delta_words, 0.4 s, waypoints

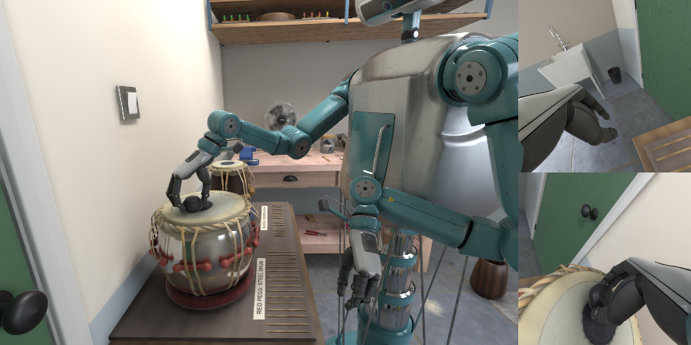R -179 247 601, -1 100 -1, -88 -1 -48, 41, tips 11 18 124, 21 74 125, 4 74 125. L 165 387 421, -34 94 -4, -11 0 99, 11, tips 15 -29 125, 15 -65 126, 6 -44 74. Base. Camera 526, -1 27 96, 100 3 0

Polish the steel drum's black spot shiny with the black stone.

R right 1 down 9 away 44 tipaway 1 cw 1 close 15t507541486i499474492m501486495 L up 1 tipaway 0 close 1t500500500i500500500m500500500 B500500500
